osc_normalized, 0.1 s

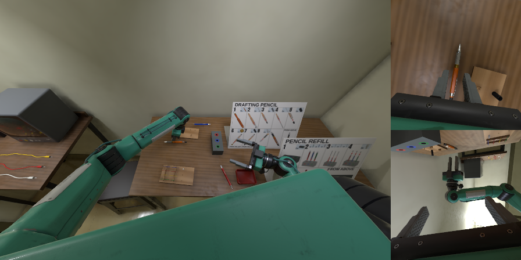R 386 -286 190, 63 77 -9, -77 63 -10, 110. L 627 -3 67, 9 29 -95, 97 -26 1, 28. Camera 127 -20 745, 60 -15 -78, -24 -97 0

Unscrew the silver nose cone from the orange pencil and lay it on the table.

[0.000, 0.000, 0.000, 0.000, 0.000, 0.000, -1.00, 0.006, -0.001, -0.081, 0.000, 0.000, 0.000, 0.49]
